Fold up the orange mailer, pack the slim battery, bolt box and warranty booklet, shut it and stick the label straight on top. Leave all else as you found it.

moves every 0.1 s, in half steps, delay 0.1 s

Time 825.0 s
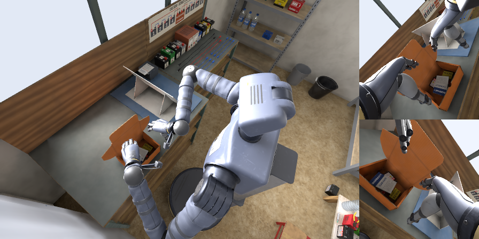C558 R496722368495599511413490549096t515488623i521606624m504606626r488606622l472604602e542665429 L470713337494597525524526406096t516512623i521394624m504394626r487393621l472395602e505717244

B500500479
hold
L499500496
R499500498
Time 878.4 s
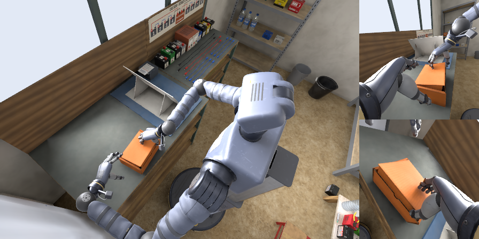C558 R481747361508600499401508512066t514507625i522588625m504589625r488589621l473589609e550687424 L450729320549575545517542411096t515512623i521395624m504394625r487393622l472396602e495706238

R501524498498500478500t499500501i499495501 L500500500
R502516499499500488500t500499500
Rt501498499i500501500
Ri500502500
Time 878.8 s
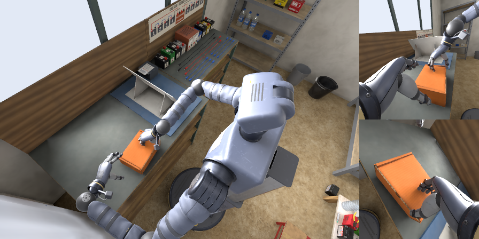C558 R481749361514599499402514512064t514507625i521585626m504587625r488589621l473589609e548686423 L450729320549575545517542411096t515512623i521395624m504394625r487393622l472396602e495706238

Ri500503500
hold
Ri500503500
Ri500504500
hold
Ri500505499
Rm501499501
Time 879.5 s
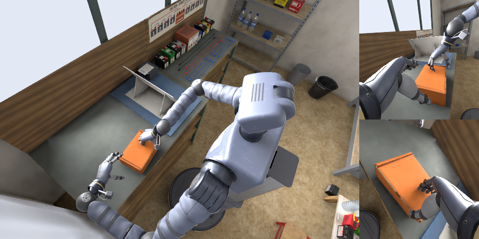C558 R482749361514599499402514511066t515506624i521586626m504588625r488589621l473589609e548686423 L450729320549575545517542411096t515512623i521395624m504394625r487393622l472396602e495706238

Ri500505499
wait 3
Ri501501501
Ri501500501
Rm500500501
R504510499
Ri500499500
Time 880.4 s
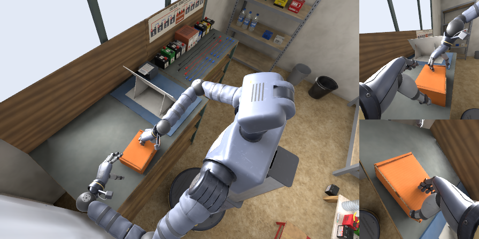C558 R482749361514599499402514512068t515506624i521589625m504587625r488589621l473589609e548686423 L450729320549575545517542411096t515512623i521395624m504394625r487393622l472396602e495706238

hold
hold
Ri501498500
hold
hold
Ri500498500m501501500
hold
Ri500497500
Ri500497501m500501501
hold
hold
Ri500496500
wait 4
Rm500502500
Rm500502501
Ri500499500
Rm501502501
hold
hold
Ri500500501
hold
hold
hold
Rm500501501
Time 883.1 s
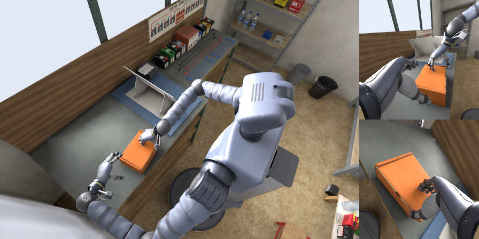C558 R482748361514599499402514512067t515506624i521587626m504588625r488589621l473589609e548686423 L450729320549575545517542411096t515512623i521395624m504394625r487393622l472396602e495706238

Ri500501499
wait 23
Rm500501501
hold
hold
hold
hold
hold
hold
hold
hold
hold
hold
hold
Ri500500501
hold
hold
R502494501
R502476501
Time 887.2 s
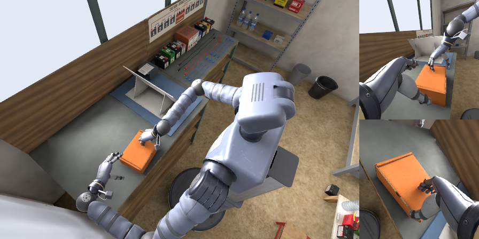C558 R482748360514599499402514512068t515506624i521588626m504589626r488589621l473589609e548686423 L450729320549575545517542411096t515512623i521395624m504394625r487393622l472396602e495706238

R503454503
R511442503i500500499m500499499
R516440504
R516442504e499468517
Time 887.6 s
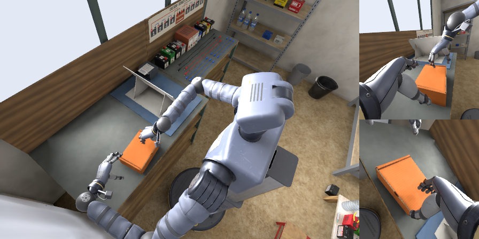C558 R484739361515599498402515512067t515506624i521588626m504589626r488589621l473589609e548681426 L450729320549575545517542411096t515512623i521395624m504394625r487393622l472396602e495706238

R511464503 Le497494497
hold
R500500500
hold
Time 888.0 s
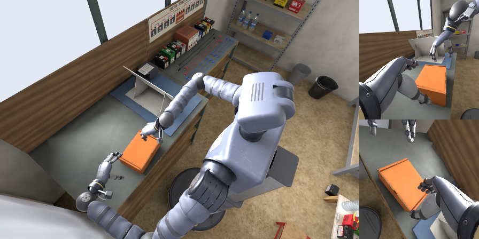C558 R485732362516599498402516512067t515506624i521588625m504588625r488589621l473589609e548678427 L450729320549575545517542411096t515512623i521395624m504394625r487393622l472396602e495706238

hold
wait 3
Rt500499500i500501500m500498500
Rt500495501i498506501m500486496r500491499l500499500
Rt500489500i496512500m501464478r500472490l503479501
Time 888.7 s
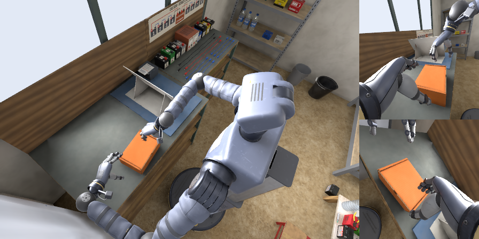C558 R485732362516599498402516512068t515504624i521590625m504584625r488587621l473588609e548678427 L450729320549575545517542411096t515512623i521395624m504394625r487393622l472396602e495706238

Rt500485499i495514499m502460460r501456467l506456486
Rt500487498i496511498m502472457r502461453l506453462
Rm501489470r502479460l503472452
Rr501495480l500494465
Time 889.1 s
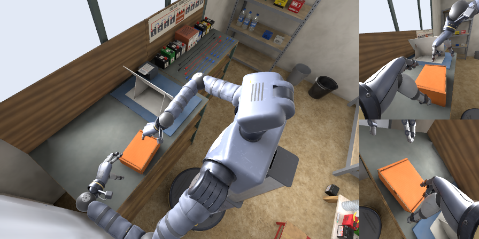C558 R486732362516599498402516512071t515489623i515605624m506544579r489540576l479537576e548678427 L450729320549575545517542411096t515512623i521395624m504394625r487393622l472396602e495706238

Rl500501487
Rm500500499r500500498l501500498
Rr500501495l501500497
Rr500501496l501500498
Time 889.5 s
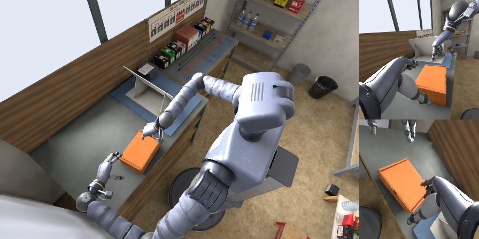C558 R485732362516599498402516512072t515488623i515605624m506543575r490540569l479538562e548678427 L450729320549575545517542411096t515512623i521395624m504394625r487393622l472396602e495706238

hold
Rr500500499l500501499
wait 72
R512480536 L504464522
R525460574 L508430543
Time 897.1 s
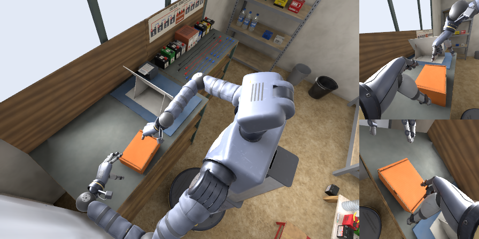C558 R486731364516599499402516511072t515488623i515605624m506543575r490540566l479539560e550677430 L450726322550574545517542411096t515512623i521395624m504394625r487393622l472396602e494705238

R532454591 L511416553500500500500
R534456590 L513416554
R533454586e565458553 L513416553
R529454581 L510418549
